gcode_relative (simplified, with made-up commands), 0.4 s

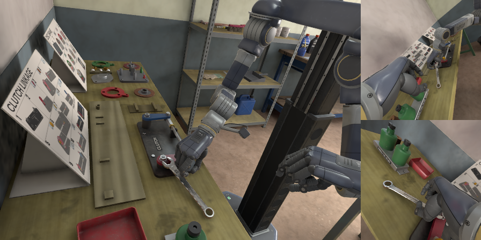R 476 131 49, 16 14 -98, 88 42 21, 9, tips 17 29 108, 18 64 108, 7 43 74, -10 40 66, -21 39 59. L 353 331 209, 26 -39 -88, -50 73 -47, 13, tips 15 -27 124, 16 -66 125, 6 -43 74, -10 -40 66, -21 -39 60. Base. Camera 741 544 527, -38 -77 -51, -92 36 15

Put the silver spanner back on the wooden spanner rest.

T1 G91 G1 X0.4 Y0.5 Z4.8 A0.0 B0.0 C0.0 S10.7
T1 M100 (thumb) -0.1 -0.8 2.0
T1 M100 (index) 0.4 3.0 3.1
T1 M100 (middle) -1.0 0.0 1.9
T2 G91 G1 X0.0 Y0.0 Z0.0 A0.0 B0.0 C0.0 S12.7
